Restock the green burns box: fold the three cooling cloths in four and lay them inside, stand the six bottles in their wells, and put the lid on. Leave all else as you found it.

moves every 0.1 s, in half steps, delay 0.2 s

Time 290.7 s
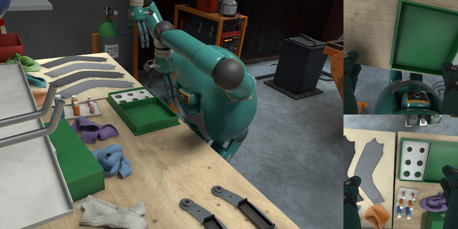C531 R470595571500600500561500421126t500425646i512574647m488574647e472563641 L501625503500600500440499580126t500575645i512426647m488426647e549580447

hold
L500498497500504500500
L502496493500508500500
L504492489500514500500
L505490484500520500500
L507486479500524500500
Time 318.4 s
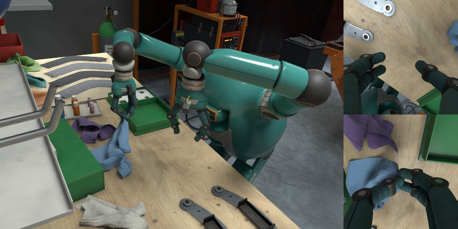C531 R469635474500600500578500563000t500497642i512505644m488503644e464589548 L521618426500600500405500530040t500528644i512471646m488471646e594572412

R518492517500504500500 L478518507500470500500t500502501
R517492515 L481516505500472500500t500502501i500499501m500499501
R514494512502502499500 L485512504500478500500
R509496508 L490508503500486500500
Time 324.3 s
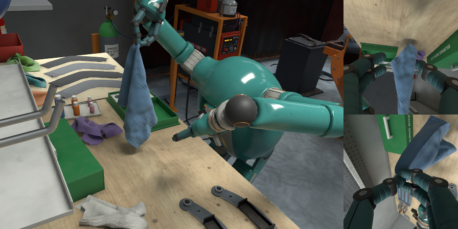C531 R482565469464575444567562540000t500498642i512505645m488504644e479562560 L520618423455567559421500439047t500533646i512468647m488468647e619590403

R510478490491500505500e500502487 L508492501511500507500
R506486495494500502500i500478487e501500492 L504494502
hold
hold
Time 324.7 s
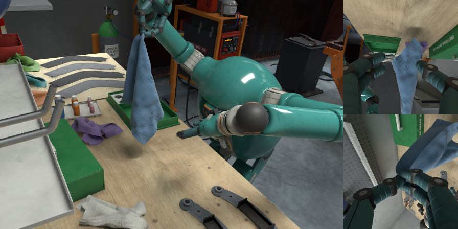C531 R485557466460567438564569534000t500498641i512505645m488504644e480561557 L523615424451558565420500440049t500534646i512468647m488467647e623592403

hold
hold
hold
hold
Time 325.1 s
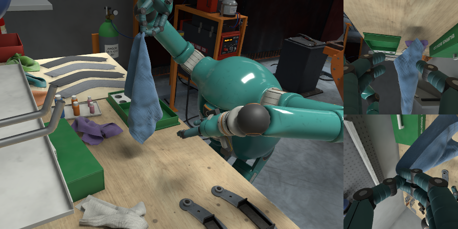C531 R485557466460567437563570534000t500498642i512505645m488504644e480561557 L523614424451558565420500440049t500534646i512468647m488467647e624592403

hold
hold
hold
hold
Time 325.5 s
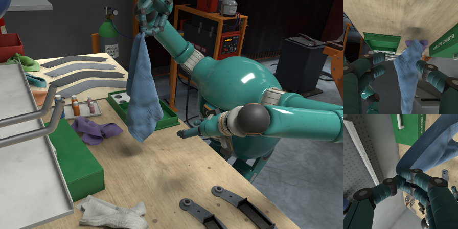C531 R485557466460567437563570534000t500498642i512505645m488504644e480561557 L523614424451558565420500440049t500534646i512468647m488467647e624592403

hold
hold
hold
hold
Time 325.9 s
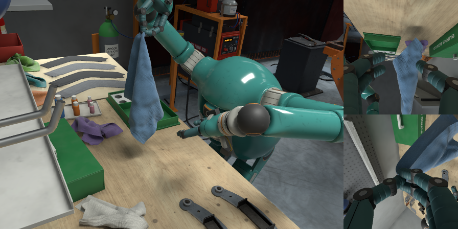C531 R485557466460567437563570534000t500498642i512505645m488504644e480561557 L523614424451558565420500440049t500534646i512468647m488467647e624592403

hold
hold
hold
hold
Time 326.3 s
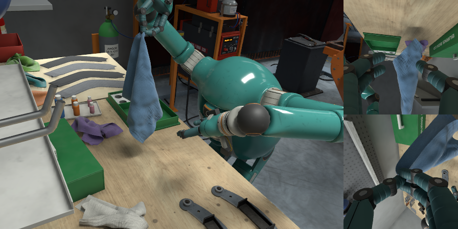C531 R485557466460567437563570534000t500498642i512505645m488504644e480561557 L523614424451558565420500440049t500534646i512468647m488467647e624592403

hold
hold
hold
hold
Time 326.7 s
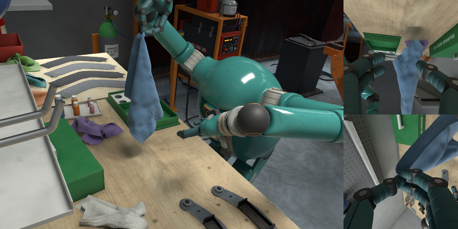C531 R485557466460567437563570534000t500498642i512505645m488504644e480561557 L523614424451558565420500440049t500534646i512468647m488467647e624592403

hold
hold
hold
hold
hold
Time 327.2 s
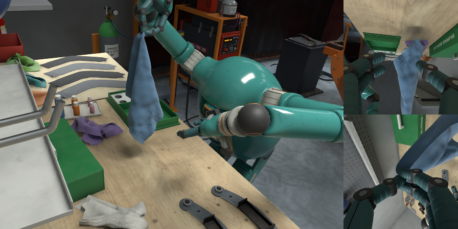C531 R485557466460567437563570534000t500498642i512505645m488504644e480561557 L523614424451558565420500440049t500534646i512468647m488467647e624592403

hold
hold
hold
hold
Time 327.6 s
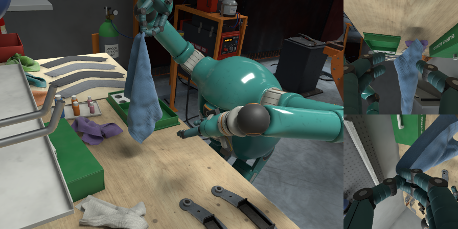C531 R485557466460567437563570534000t500498642i512505645m488504644e480561557 L523614424451558565420500440049t500534646i512468647m488467647e624592403

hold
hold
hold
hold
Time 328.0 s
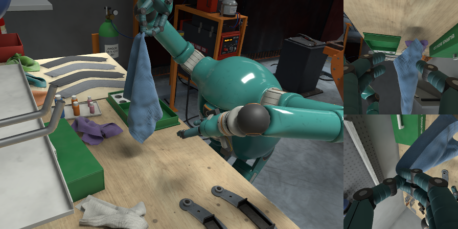C531 R485557466460567437563570534000t500498642i512505645m488504644e480561557 L523614424451558565420500440049t500534646i512468647m488467647e624592403

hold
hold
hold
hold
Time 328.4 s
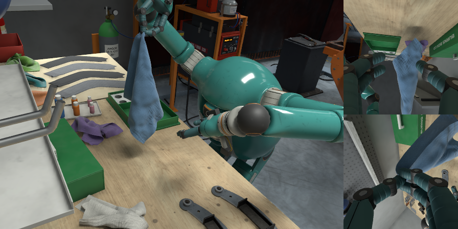C531 R485557466460567437563570534000t500498642i512505645m488504644e480561557 L523614424451558565420500440049t500534646i512468647m488467647e624592403

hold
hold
R500500500502496503500
R500502500505492506500
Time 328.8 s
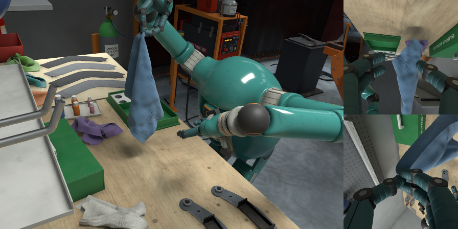C531 R485557466460567437563570534000t500498642i512505645m488504644e480561557 L523614424451558565420500440049t500534646i512468647m488467647e624592403

R500504500507486509500
R500504500508482514500
R498502501511480517500
R498502501512478519500
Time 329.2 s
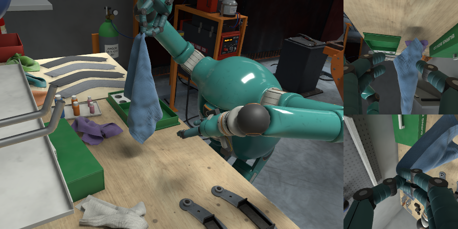C531 R485557466461567437558571540000t500498641i512504645m488503644e480562557 L523614424451558565420500440049t500534646i512468647m488467647e624592403

R500504500513476517500
R500506500513476517500
R498506501513478517500
R498504501512478519500
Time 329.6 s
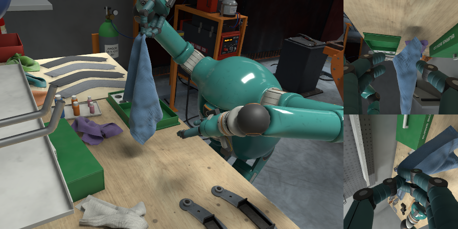C531 R485558466463568436538573556000t500498641i512504645m488503643e478563557 L523614424451558565420500440049t500534646i512468647m488467647e624592403

R498504501512476519500
R500504500512476519500
R500504500513476517500
R500504500513476517500
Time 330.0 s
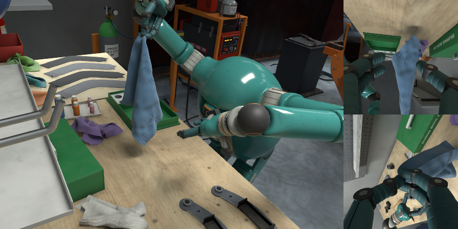C531 R485559467465569436519572567000t500499641i512504645m488502643e478564557 L523614424451558565420500440049t500534646i512468647m488467647e624592403

R498504501512478519500
R498504501512478519500
R500504500513476517500
R500504500513476517500
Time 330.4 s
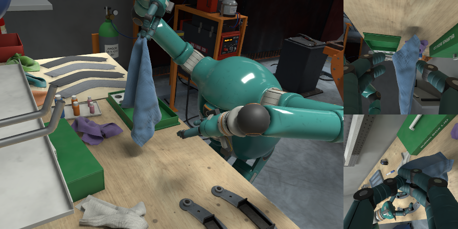C531 R485560467466570437497566575000t500499641i512504645m488502643e477564557 L523614424451558565420500440049t500534646i512468647m488467647e624592403

R500504500512478519500
R498504501512478519500i500482490
R498504501513476517500
R500504500513476517500i500482489
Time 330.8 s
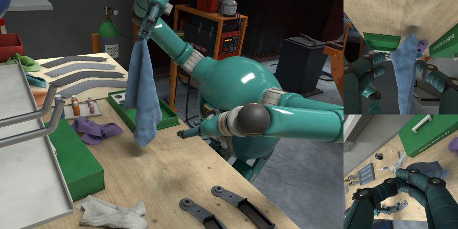C531 R485561467468571438475557578000t500500641i512500643m488500642e477565556 L523614424451558565420500440049t500534646i512468647m488467647e624592403

R500504500512476519500t500523484
R500504500512478519500
R498504501513478517500
R500504500513476517500
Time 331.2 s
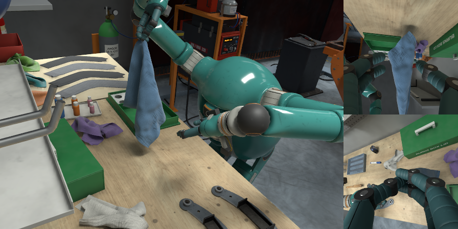C531 R485562467469573439453544576000t500500641i512500644m488498641e477565556 L523614424451558565420500440049t500534646i512468647m488467647e624592403

R500504500512476519500m500485492
R498504501512478519500
R498504501513478517500
R500504500513476517500
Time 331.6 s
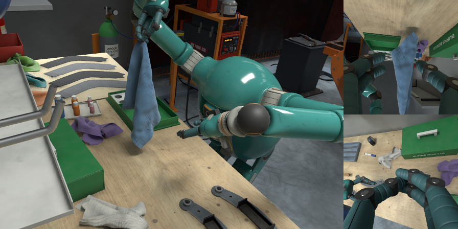C531 R485563467469574440435530570000t500501641i512500644m488498641e476566555 L523614424451558565420500440049t500534646i512468647m488467647e624592403

R500504500513476517500m500486492
R498504501512478519500t500522484i500481489
R500504500512478519500
R501504502513476517500m500486492
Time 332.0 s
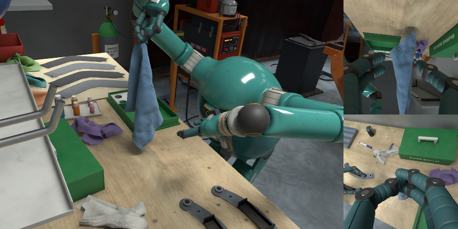C531 R485564467470576442421513559000t500501641i512500643m488497641e477566554 L523614424451558565420500440049t500534646i512468647m488467647e624592403

R500504500512476516500t500522484
R500504500511478517500
R498504501512478519500e502496503
R500504500513476517500
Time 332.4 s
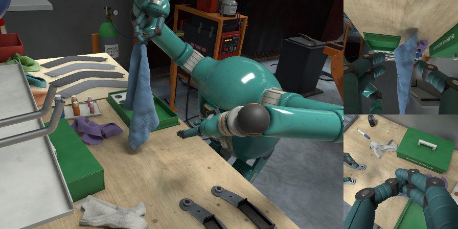C531 R484565467469577444410495543000t500502641i512500643m488496641e477566553 L523614424451558565420500440049t500534646i512468647m488467647e624592403

R500504500513476517500
R500506500512478519500
R500504500512478519500m500486492
R500504500513476517500
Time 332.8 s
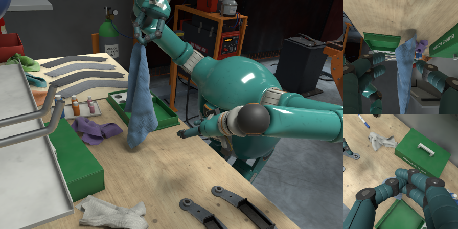C531 R484566468469578446406481527000t500502640i512500643m488496641e477566553 L523614424451558565420500440049t500534646i512468647m488467647e624592403

R498504501512478516500
R498502501511482514500
R501502502507486512500
R500502500505490509500
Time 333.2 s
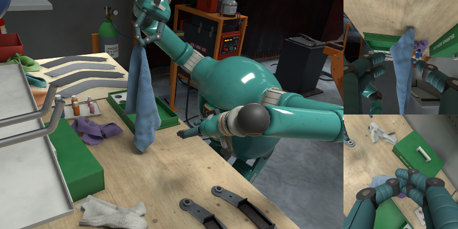C531 R484567468467579448407465506000t500503640i512500643m488495641e477566552 L523614424451558565420500440049t500534646i512468647m488467647e624592403

R498500501502494503500
R500500500
hold
R500500500
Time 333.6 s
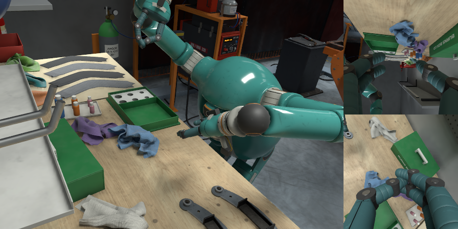C531 R484567468466579448408460499000t500503640i512500643m488495641e477566552 L523614424451558565420500440049t500534646i512468647m488467647e624592403

Rt500520486m500487493
Rt500515490i500487493m500492496
Rt500509494i500491496m500496499 Li500499500
R500504500499504498500t500504497i500496498m500500501 L498500501499500498500
R498508501500510497500t500500499i500499500m500504502 L497502502496500498500
R498514504501516494500t500498500i500501501m500506503 L495502504495500496500
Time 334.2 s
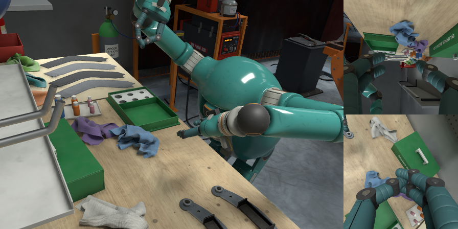C531 R484567468467579448408461499000t500502641i512500644m488496642e477566552 L523614424451558565420500440049t500534646i512467647m488467647e624592403

R498518504498522491500t500494502i500504502m500509504 L494504505492500493500t500501500m500499500
R495524506497528490500t500485503i500512503m500516505 L492504506489500493500
R493526508499530488500t500488503i500509502m500514505 L491506507488500491500i500499500
R495526506499532488500t500483503i500514502m500519505 L492506509488500491500t500501500m500499500
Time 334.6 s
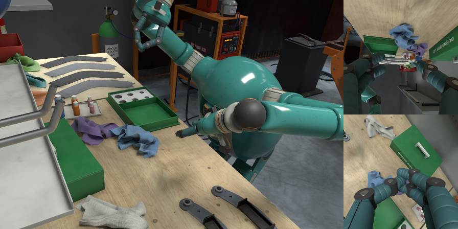C531 R483571469463580453407466515000t500499641i512503645m488497643e477566552 L522615425453564561420500440050t500534646i512467647m488467647e621591403

R496526505497532487500t500487504i500505501m500517506 L492504509488500491500
R496528505499532486500t500483504i500506500m500523506 L493504508488500491500
R495528506500532487500t500490503i500502500m500514504 L491506507488500491500t500501500i500499500m500499500
R494526505499532488500t500494501i500504500m500508501 L491506507488500491500
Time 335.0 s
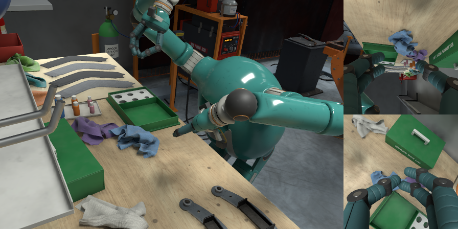C531 R482576470461583460410474535006t500488643i512514647m488508646e477567551 L520617426457571556420500440051t500535646i512466647m488466647e618589403

R495526506499532488500t500496501i500504500m500504500 L491504507488500491500t500501500m500499500
R495528506499532488500 L491506507488500491500
R495528506497532487500i500503499m500502499 L491506507488500491500
R495528506497534487500t500498500i500503499m500502499 L492506509488500491500
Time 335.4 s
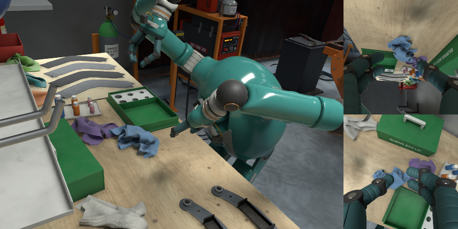C531 R481582472460586470420483557021t500480645i512518647m488519648e476568549 L518618428463578550420500440053t500535646i512466647m488466647e614587404

R495526506499534488500 L492506509488500491500t500501500i500499500m500499500
R494526505499532488500t500498500i500503500m500503500 L492506509488500491500
R494526505497532487500t500497500i500503500m500503500 L491504507488500491500
R493528508499532486500i500503500e500498503 L489504509488500491500i500499500m500499500
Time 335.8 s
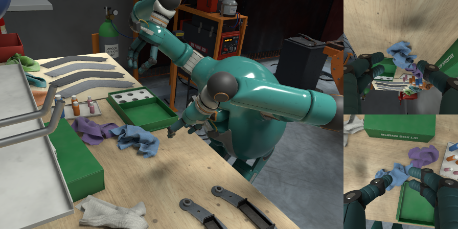C531 R480589474462590479437491577026t500477645i512521646m488521647e476570547 L516620430469585542420500440054t500536646i512465647m488465647e608583405

R493528508500532487500m500502500e506488508 L491506507488500491500
R495526506499532488500t500498500i500503500m500503500e503492508 L492506509488500491500
R495526506499532488500 L492506509489500493500t500501500i500499500m500499500
R493526508497532487500t500497500i500503500m500503500 L491506507489500493500
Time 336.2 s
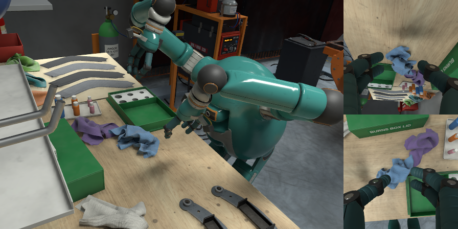C531 R479595475466593487458497591032t500475645i512524646m488524647e476569548 L514621431475591534420500440054t500536646i512465647m488465647e603580406

R492528506497532487500 L491506507488500491500
R493528508499534488500t500496500i500504500m500503500 L491506507488500491500
R495528506499534488500t500498501i500502500 L490506510488500491500t500501500i500499500m500499500
R495526506497532487500t500496501i500504500m500504500 L492506509488500491500
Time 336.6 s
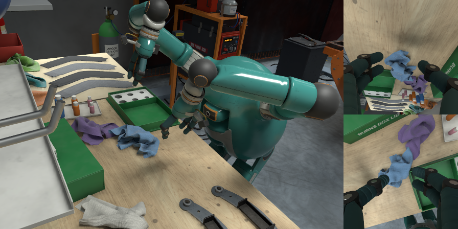C531 R477601477473596493482502598038t500472645i512527647m488527647e474571548 L512623433480594526420500440056t500537646i512464646m488464646e597578408

R493526508497532487500t500498500i500502500m500502500 L492504509488500491500t500501500e475482517
R492528506499532488500t500496500i500504500m500504500 L489506509488500491500i500499500m500499500
R492528506499532488500t500499500i500501500m500501500 L489506509487500493500
R493526508497532487500t500496500i500504500m500504500 L491506507487500493500
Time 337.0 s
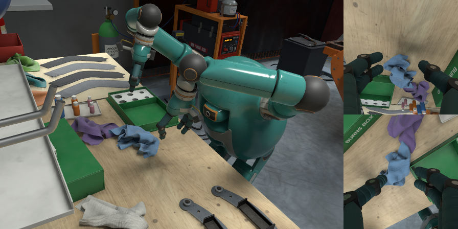C531 R476606478480598497504504600044t500469646i512530647m488530647e472573549 L511624434486597519420500440057t500538646i512464646m488464646e593575410

R493526508497532487500t500499500i500502500m500502500 L492506509488500491500t500501500i500499500m500499500
R493528508499532488500t500496500i500505500m500505500 L492506509488500491500
R495528506499532488500t500499500i500501500m500502500 L492506509488500491500
R495526506499530488500t500496500i500504500m500504500e493508513 L491506507489500493500
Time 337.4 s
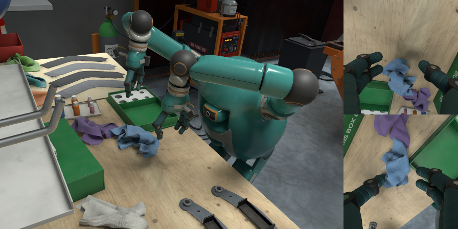C531 R475612480489599500528504596049t500466646i512533647m488533647e470576550 L509625436492599510420500440058t500538646i512463646m488463646e587573414

R493522508499528488500t500498500i500501500m500501500 L492506506489500493500t500501500i500499500m500499500
R496516505498522491500t500496500i500504500m500503500 L495504506492500493500
R498514504499516493500 L496502505495500496500
R498508501499510496500i500502500 L497502502498500497500
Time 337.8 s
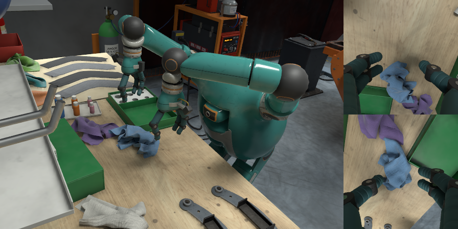C531 R474618481498600500549501587055t500463646i512536647m488536647e468579553 L507626437498600502420500440059t500539645i512463646m488463646e581571417

L498502501499500498500
R500500500 L500500500
hold
L500500500
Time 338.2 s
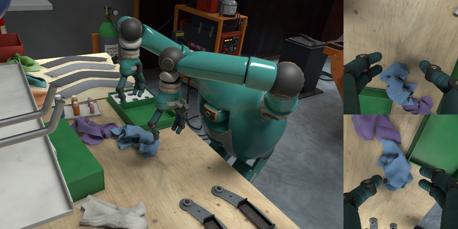C531 R474619481500600500554500584059t500461646i512538647m488537647e467580554 L507627438500600500420500440060t500539645i512462646m488462646e579570418

L497506502
L494514505501500502500
L487522510505500504500
L483530513506500505500
L481538518506500505500
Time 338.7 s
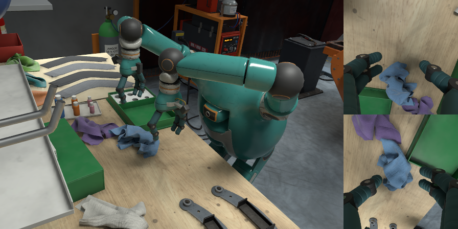C531 R474619481500600500554500584059t500461646i512538647m488537647e467580554 L506628438499600500420500440060t500539645i512462646m488462646e578571418

L478542520508500507500e486512498
L475544520509500505500
L476544518509500505500
L476540518508500507500
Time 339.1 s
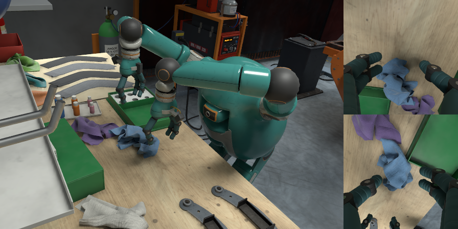C531 R474619481500600500554500584059t500461646i512538647m488537647e467580554 L501637443495600506420500440060t500539645i512462646m488462646e574575417

L478536517508500507500
L484530515506500505500
L490524510505500504500
L494512505
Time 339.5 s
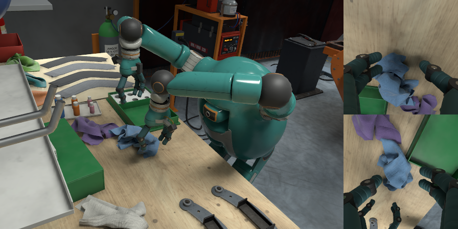C531 R474619481500600500554500584059t500461646i512538647m488537647e467580554 L496645446491599512420500440060t500539645i512462646m488462646e572578416

hold
hold
L493518511492500496500t500498500i500502500m500502500
L488536520484498489500t500495500i500503500m500503500
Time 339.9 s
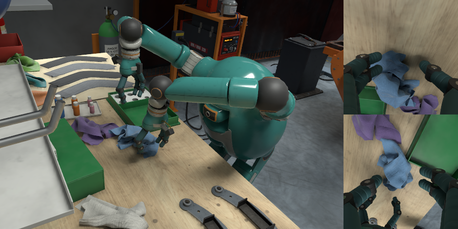C531 R474619481500600500554500584059t500461646i512538647m488537647e467580554 L495648448490598514420500440060t500539645i512462646m488462646e571580416

L484542525482500486500t500483497i500512498m500512498
L484536522483500488500t500497500i500502500m500502500
R500500500 L491524512488500494500t500485496i500512498m500512498
Lt500506501i500498501m500498501
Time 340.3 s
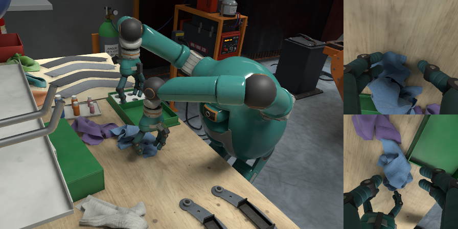C531 R474619481500600500554500584059t500461646i512538647m488537647e467580554 L492654451496600505420500440051t500534645i512466646m488466646e563580421

L502500499500500500500i500498501m500498501
hold
hold
L498502501
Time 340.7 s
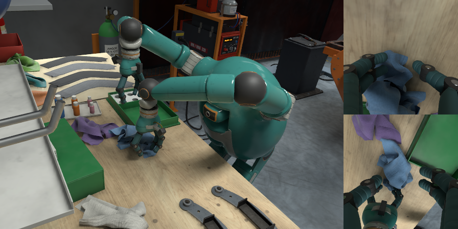C531 R474619481500600500554500584059t500461646i512538647m488537647e467580554 L492657452499600500420499439043t500530645i512470646m488470646e559581424

L500504500
L500506500
L500508500
L500508500
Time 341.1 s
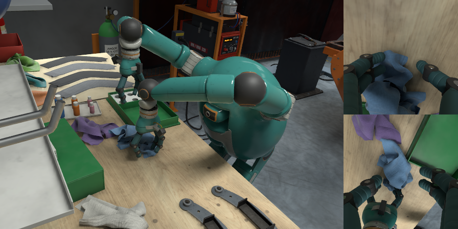C531 R474619481500600500554500584059t500461646i512538647m488537647e467580554 L491657452499600500420500439050t500534645i512468647m488467647e558581424

L500506500
L500506500
L500508500
L502508499
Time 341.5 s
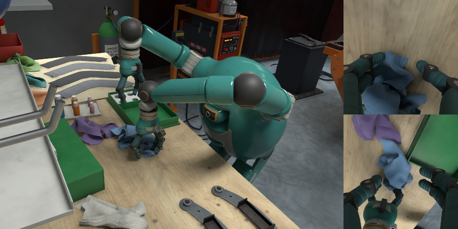C531 R474619481500600500554500584059t500461646i512538647m488537647e467580554 L491659452499600500420500439050t500534645i512468647m488467647e558582424

L502506499
L500500500
Li500499500
Lm500499500
hold
